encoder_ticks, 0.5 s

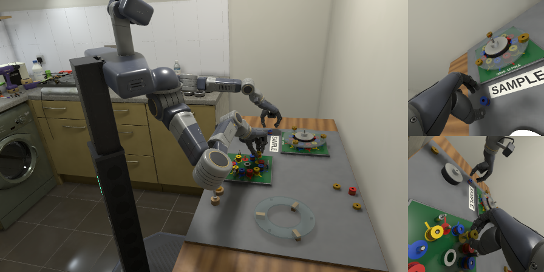R joints 85 65 -106 123 29 -55 25, 446 -264 77, 21 -21 -95, 92 37 12, 17, tips 15 31 124, 24 62 125, 7 63 125, -10 43 56, -22 42 51. L joints -6 75 -76 34 63 -49 12, 686 -72 66, 0 0 -100, -87 50 0, 44, tips 15 -18 124, 23 -76 126, 6 -76 125, -10 -40 66, -21 -39 59. Torso joints 613. Base. Camera -250 -1078 707, 42 78 -45, 86 -50 -6
3011,2790,840,3442,2373,1420,2331,17,15,31,124,24,62,125,7,63,125,-10,43,56,-22,42,51,1981,2903,1188,2433,2762,1494,2179,44,15,-18,124,23,-76,126,6,-76,125,-10,-40,66,-21,-39,59,613,0,0,2048

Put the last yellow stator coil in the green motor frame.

3019,2793,836,3422,2418,1445,2315,1,16,39,122,23,58,124,7,59,124,-10,43,57,-21,42,52,1966,2878,1192,2401,2757,1525,2165,34,15,-21,124,23,-72,126,6,-73,125,-10,-40,65,-21,-39,60,613,0,0,2048
